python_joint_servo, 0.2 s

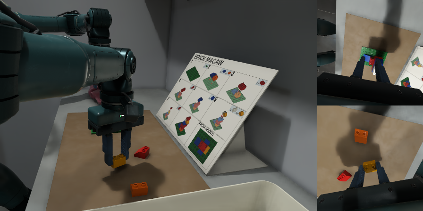R joints 84 51 -94 115 -97 84 -49, 406 -200 57, 0 0 -100, -92 -40 0, 31. L joints 94 38 -88 115 -86 93 -12, 393 117 151, 1 0 -100, 100 0 1, 28. Torso joints 346. Base. Camera 349 -644 327, 30 90 -31, 95 -30 6
right.servo_j([1.472, 0.895, -1.638, 2.008, -1.695, 1.470, -0.860])
right.gripper.move(0.031)
left.servo_j([1.645, 0.667, -1.529, 2.013, -1.493, 1.622, -0.217])
left.gripper.move(0.028)
torso.move(0.346)
base.move(0.000, 0.000, 0.000)

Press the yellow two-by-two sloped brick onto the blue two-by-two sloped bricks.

right.servo_j([1.512, 0.756, -1.595, 1.957, -1.640, 1.532, -0.474])
right.gripper.move(0.000)
left.servo_j([1.651, 0.847, -1.509, 2.165, -1.467, 1.644, -0.243])
